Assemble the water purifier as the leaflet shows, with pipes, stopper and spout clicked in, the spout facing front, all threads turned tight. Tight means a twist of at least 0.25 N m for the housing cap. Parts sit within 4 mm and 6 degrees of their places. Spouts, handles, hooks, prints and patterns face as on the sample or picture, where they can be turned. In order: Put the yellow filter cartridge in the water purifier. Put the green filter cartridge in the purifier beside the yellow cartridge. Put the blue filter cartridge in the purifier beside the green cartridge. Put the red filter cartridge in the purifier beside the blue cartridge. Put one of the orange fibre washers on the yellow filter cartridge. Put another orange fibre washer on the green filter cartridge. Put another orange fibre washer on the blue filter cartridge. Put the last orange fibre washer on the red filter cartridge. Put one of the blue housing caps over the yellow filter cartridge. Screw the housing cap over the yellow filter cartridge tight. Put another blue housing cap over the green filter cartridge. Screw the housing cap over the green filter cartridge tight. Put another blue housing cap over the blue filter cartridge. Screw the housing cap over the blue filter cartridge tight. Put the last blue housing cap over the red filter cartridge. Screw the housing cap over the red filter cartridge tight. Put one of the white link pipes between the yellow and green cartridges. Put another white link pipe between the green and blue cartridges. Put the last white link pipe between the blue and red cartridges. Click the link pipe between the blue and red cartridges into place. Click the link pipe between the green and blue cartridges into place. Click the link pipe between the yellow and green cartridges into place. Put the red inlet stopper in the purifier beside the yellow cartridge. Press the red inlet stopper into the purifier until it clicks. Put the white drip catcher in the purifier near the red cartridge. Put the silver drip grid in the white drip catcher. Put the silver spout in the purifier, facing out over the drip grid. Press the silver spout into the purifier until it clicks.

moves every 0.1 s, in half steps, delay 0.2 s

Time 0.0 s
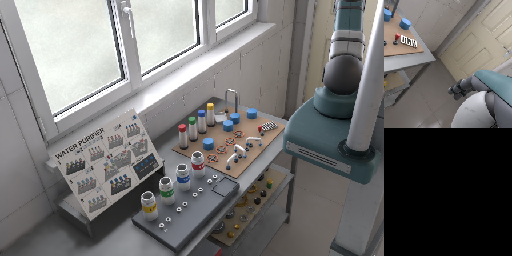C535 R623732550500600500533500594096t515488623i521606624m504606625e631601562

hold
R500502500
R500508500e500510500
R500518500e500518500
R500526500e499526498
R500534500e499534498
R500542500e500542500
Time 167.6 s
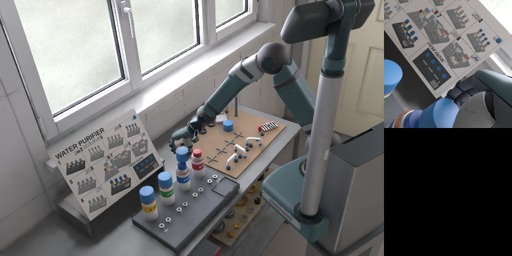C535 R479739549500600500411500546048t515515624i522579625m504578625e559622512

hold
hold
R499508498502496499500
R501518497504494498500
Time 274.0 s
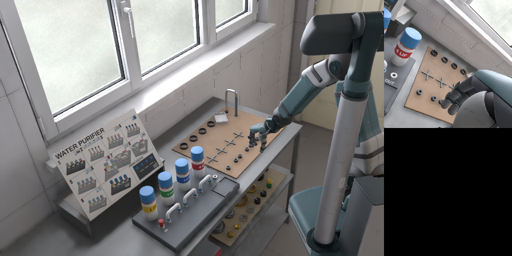C535 R558737550500600500448500586033t515523625i521570625m504570625e604614481

B502500503
B504500506
B505500506
B504500503
B499500496
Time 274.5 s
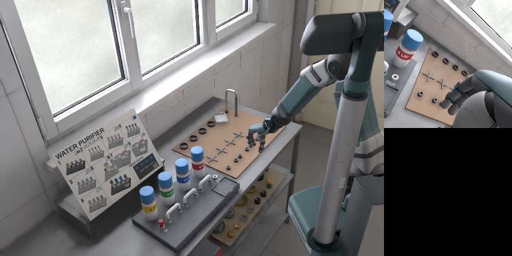C535 R556737550500600500447500585033t515523625i521570625m504570625e603614482

B499500486
B503500476
R501500502 B507500460
B509499443
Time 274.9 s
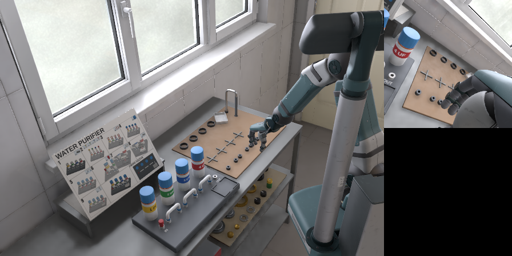C535 R558737551500600500449500586033t515523625i521570625m504570625e603614482

R503500501 B511499433
B512499428
B512499427
B512499431
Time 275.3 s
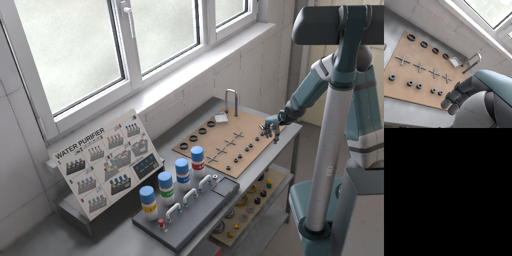C535 R578737565500600500464500593033t515523625i521570625m504570625e610614489

B511499439
B509500451
B506500467
B503500484
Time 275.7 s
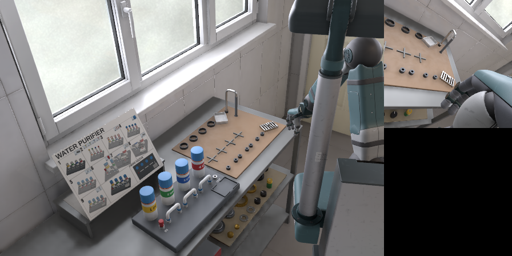C535 R602737576500600500482500598033t515523625i521570625m504570625e620614495

R499500498 B507500494
R497500499 B520500493
B535499482
R504504509 B547498470
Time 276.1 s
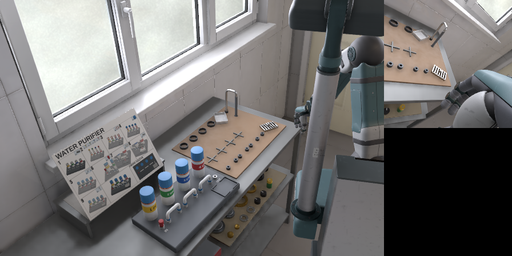C535 R608737579500600501486500599033t515523625i521570625m504570625e623614497

B553498468
B554498469
B550498470
B540498475
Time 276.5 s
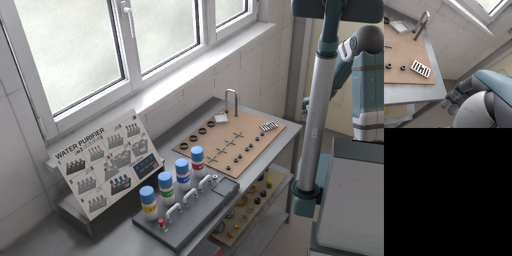C535 R621737598500600500492500600033t515523625i521570625m504570625e631614515

B526498483
R497496495 B511498493
B506498507
B511499522
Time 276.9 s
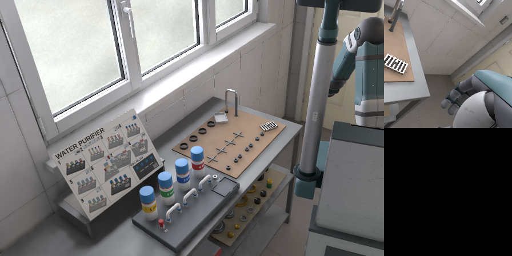C535 R637737615500600500500500600033t515523625i521570625m504570625e641614532

R501502502 B521499536
B530500547
R498502501 B537500558
B542501566
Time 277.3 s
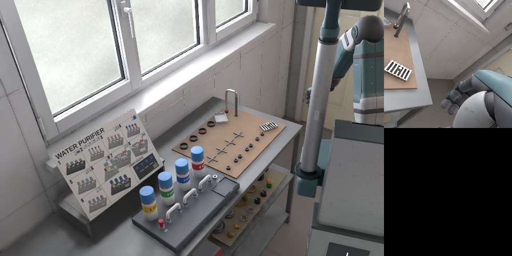C535 R630737621500600500492500600033t515523625i521570625m504570625e640614537

B545502572
B547502576
B548502576
R498500501 B546503575
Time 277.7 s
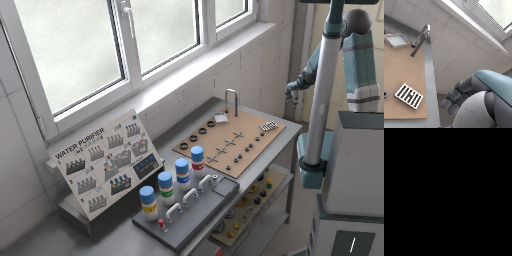C535 R608737635500600500473500596033t515523625i521570625m504570625e636614554

B543503571
B539502562
B533502552
R502498499 B525501542
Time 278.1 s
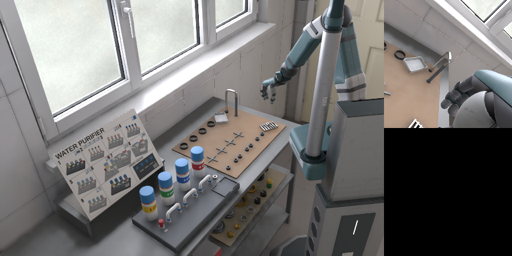C535 R583737645500600500453500588033t515523625i521570625m504570625e626614572

R501498497 B517501528
B508500513
R503500501
hold
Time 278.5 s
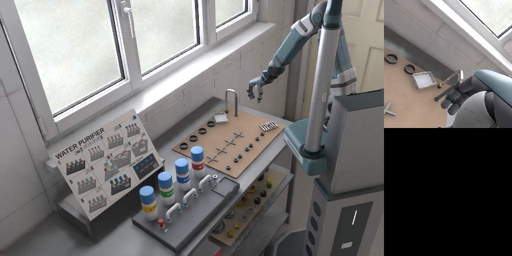C535 R569737647500600500443500582033t515523625i521570625m504570625e619614581

hold
R500500500
hold
hold
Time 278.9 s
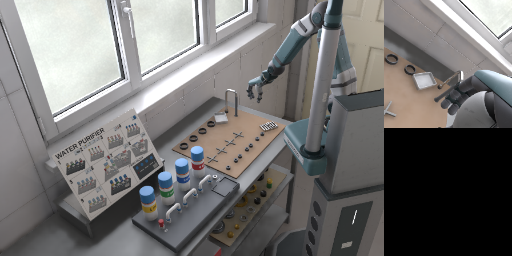C535 R569737647500600500443500582033t515523625i521570625m504570625e619614581

hold
hold
R492506506501496497500t500507499i500492500m500492500
R481514511499490494500i500490500m500490500
R466524521499482489500i500495500m500495500
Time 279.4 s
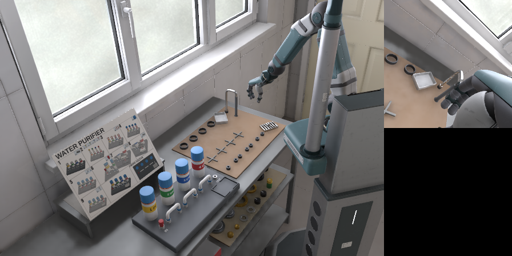C535 R569737647500600500443500582033t515523625i521570625m504570625e619614581

R451532528499476485500t500504500i500496500m500496500
R440542536499470480500i500498500
R431548540500464478500t500503500
R425550543501464479500t500501500i500498500
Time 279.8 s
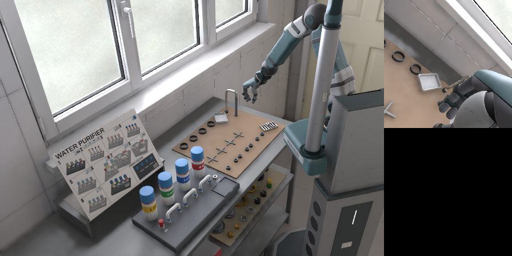C535 R563742652508600500434505575018t515530624i521562625m504562625e613619588

R427550542499464480500t501505499i500496499m500498500
R427552542499464480500t500501500i500499500m500499500
R426552540499464480500t500501500i500502500m500501500
R428550539500464482500m500501500
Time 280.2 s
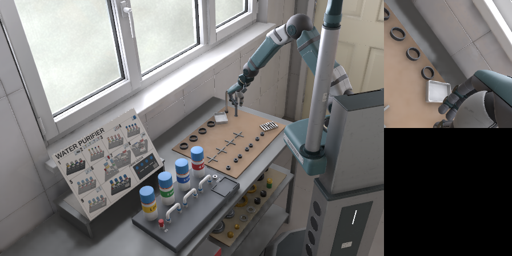C535 R548753661525597504418518554012t515533624i521559625m504560625e600632600

R429550541500464482500
R427550542498462483500
R430550543498464483500
R436544538498468487500
